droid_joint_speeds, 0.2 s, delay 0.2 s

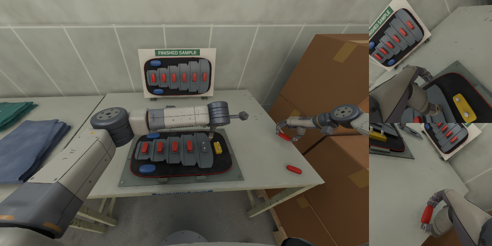R joints 80 86 -92 79 120 -51 -52, 506 -551 52, 1 -1 -100, 85 53 0, 48, tips 15 14 124, 24 77 125, 6 77 125, -10 40 61, -20 39 55. L joints 81 -3 -87 87 44 -91 87, 531 -151 88, 0 0 -100, -100 2 0, 72, tips 15 -3 125, 24 -90 125, 6 -90 125, -10 -41 60, -22 -40 55. Torso joints 622. Base. Head -4 44. Camera 132 -6 537, 72 -5 -69, -7 -100 0

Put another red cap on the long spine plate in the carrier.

[-0.02, 0.06, 0.09, 0.86, -0.89, 0.23, 1.45, 0.66, 0.000, 0.000, 0.000, 0.000, 0.000, 0.000, 0.000, 0.000, 0.000, 0.000, 0.000, 0.000, 0.000, 0.000, 0.000, 0.00, 0.30, 0.08, -0.28, 0.06, 0.36, -0.47, 0.24, 0.000, 0.000, 0.000, 0.000, 0.000, 0.000, 0.000, 0.000, 0.000, 0.000, 0.001, 0.007, -0.002, 0.001, 0.006, 0.003, 0.000, 0.000, 0.00, 0.00, 0.00]
